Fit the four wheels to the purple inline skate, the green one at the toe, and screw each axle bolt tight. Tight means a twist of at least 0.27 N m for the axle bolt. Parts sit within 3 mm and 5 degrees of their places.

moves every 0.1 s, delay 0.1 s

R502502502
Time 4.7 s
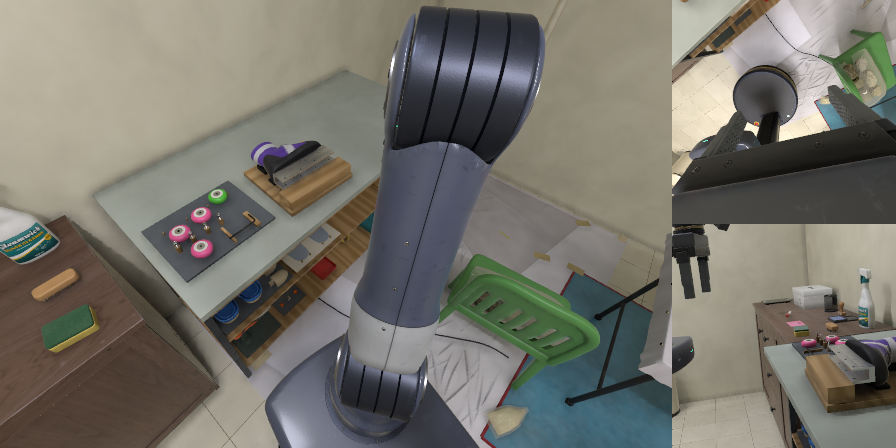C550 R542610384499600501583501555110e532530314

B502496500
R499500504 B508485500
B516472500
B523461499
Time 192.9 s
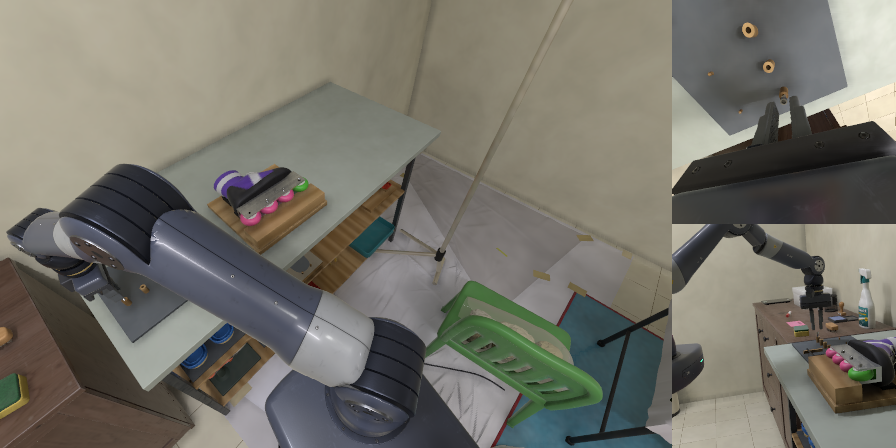C551 R374665331500600500563500422018e448567311

R501506502
R501510502
R501511502
R501509501
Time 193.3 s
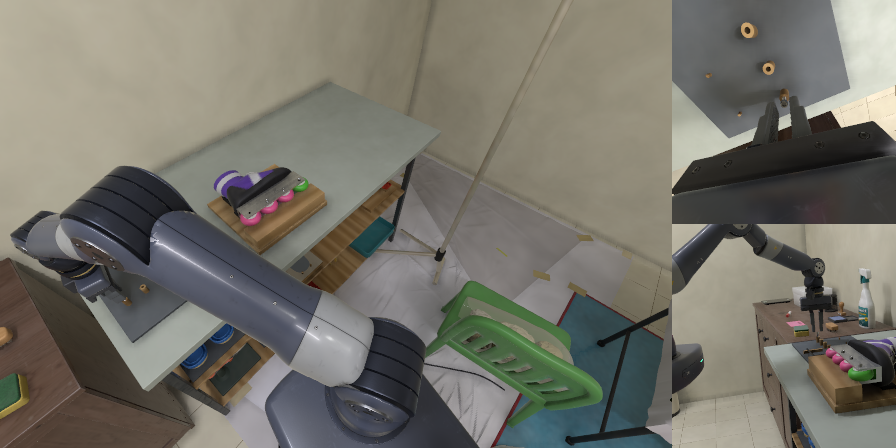C551 R374667331500600500563500422018e447569312

hold
hold
R500502502500500500482
hold
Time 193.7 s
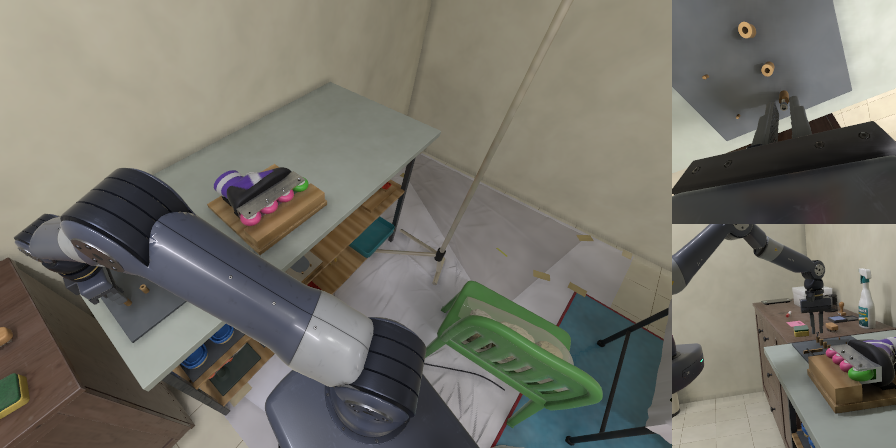C551 R374668331500600500563500422014e447569312

hold
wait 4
R501501501
R502501501
hold
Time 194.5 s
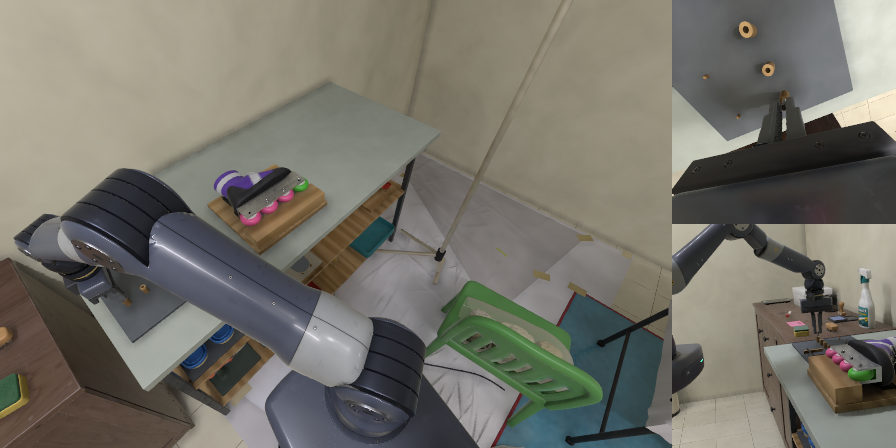C551 R374668331500600500563500422009e447569312

hold
R501491502499496500500
R501480502500493500500
R503473503500488500500
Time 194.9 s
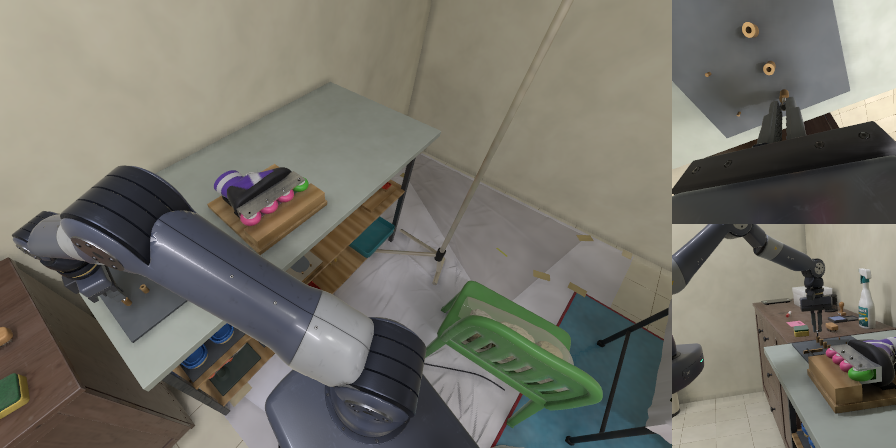C551 R374664331499600500567501425009e448567311

R506473505500483499500
R513478512499481499500
R520486518499481500500
R524493522500482500500
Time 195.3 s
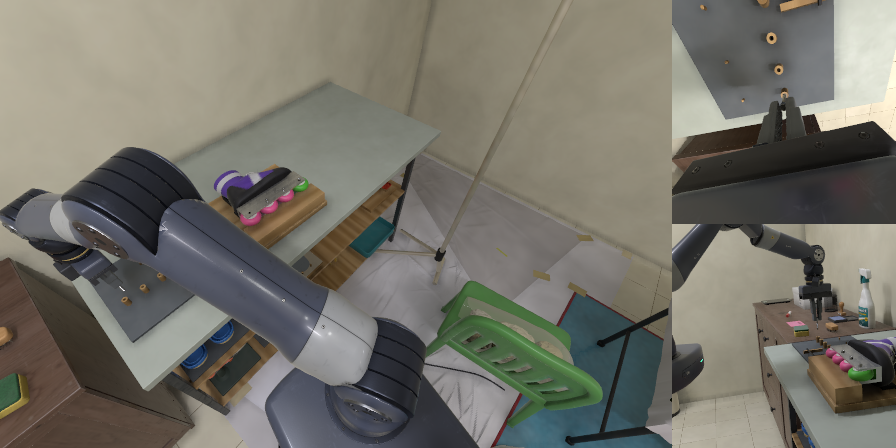C551 R379654336500600500584500446009e454560313

R525497523500482499500
R525498523500481499500
R525498523500481500500
R526498523500481500500
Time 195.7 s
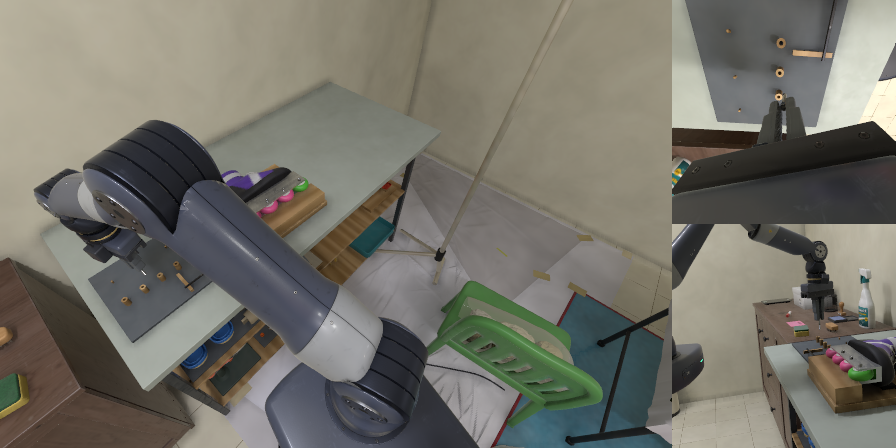C551 R389652345500600500596501471009e460555316

R525498523500481499500
R525498523500481499500
R525497523499482500500
R526498523499482500500
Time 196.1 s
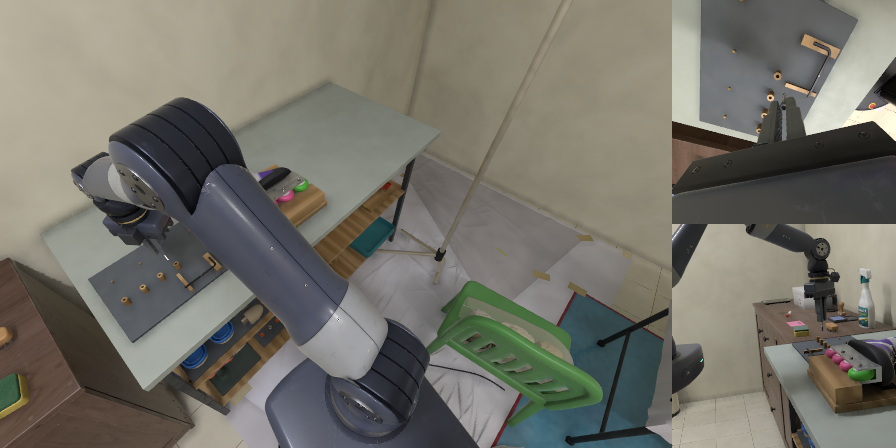C551 R400650354500600500600500498009e466552320

R526498523500481499500
R525498522500481499500
R525498523500481499500
R525498523500481500500
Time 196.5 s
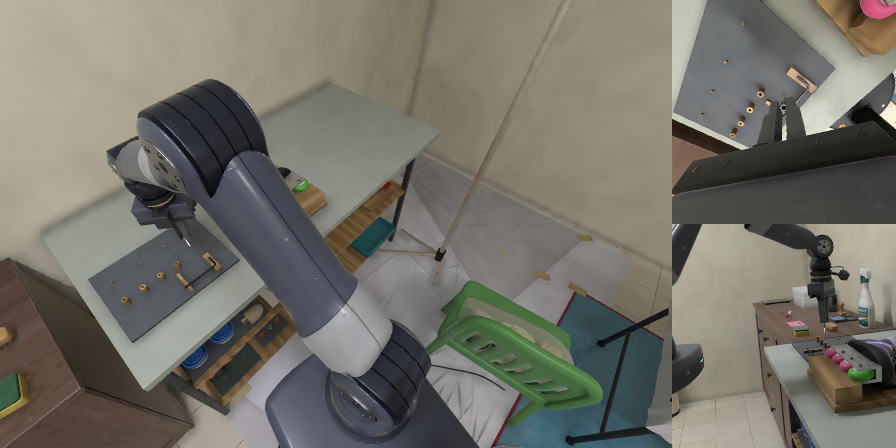C551 R411649363500600500596500526009e472550323

R525498523500481500500
R525498523500482499500
R525498523500482499500
R524498523500481500500
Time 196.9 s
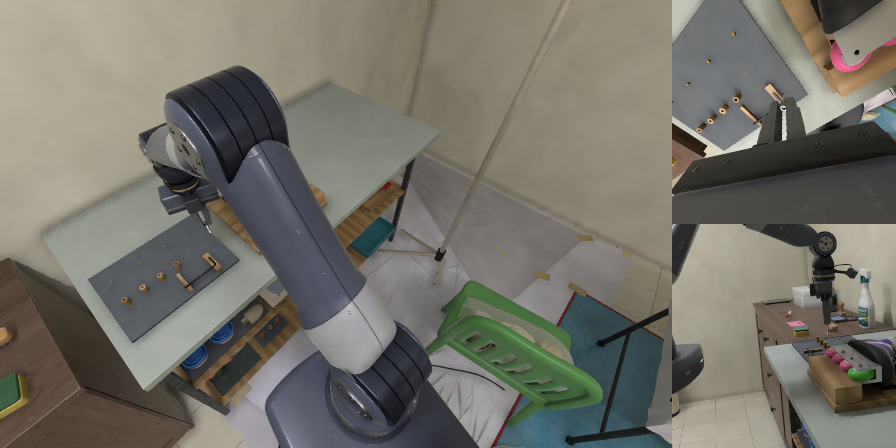C551 R421647373500600500585500552009e477548327

R524498522500481500500
R525498523500481499500
R525498523499481499500
R525498523499481500500
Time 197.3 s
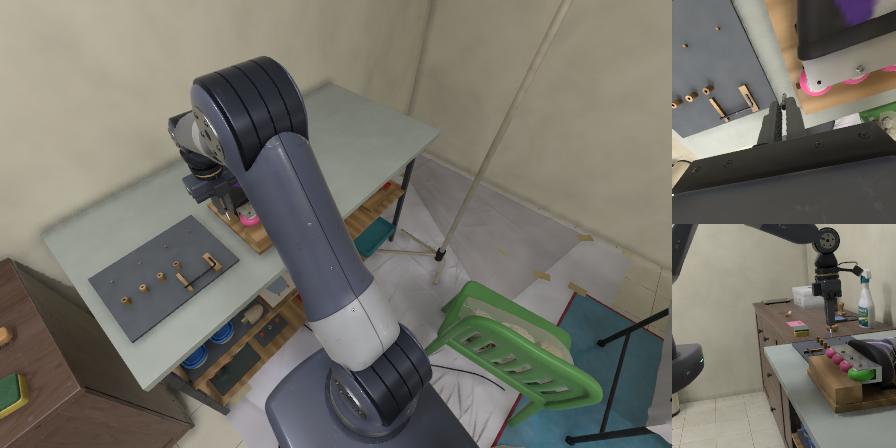C551 R432645382500600500567500574009e483548331

R524500522500482500500
R519506518500486499500
R512512512500490499500
R506510507500494500500
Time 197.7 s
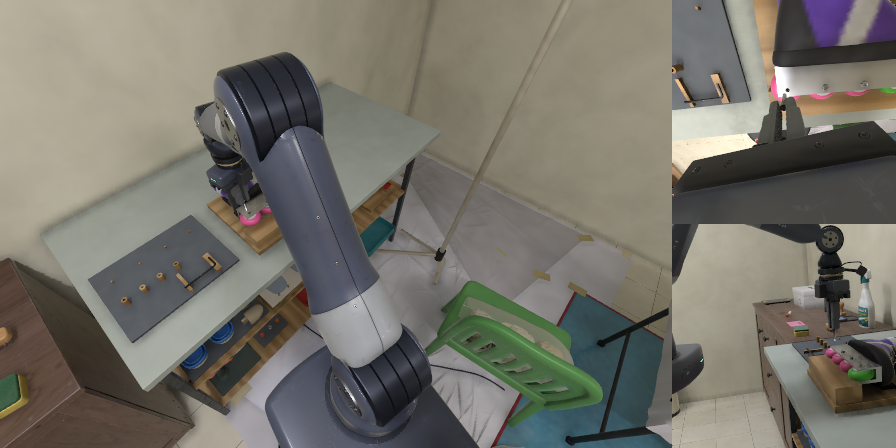C551 R440647389500600500550500587009e485549334

hold
hold
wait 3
R499502502
hold
